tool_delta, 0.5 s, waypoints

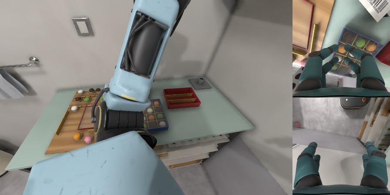R 475 316 -124, 0 100 0, -35 0 94, 112, tips 19 -66 131, 19 66 131, -19 66 131, -19 -66 131. L -50 451 442, 1 100 0, 86 -1 51, 12, tips 19 14 131, 19 -14 131, -19 -14 131, -19 14 131. Base. Head 70 44. Camera 560, 0 70 72, 100 0 0

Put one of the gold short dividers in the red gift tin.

R500500500500500500500 L519397517502501544501t500500500i500500500r500500500 B500500500 E499500
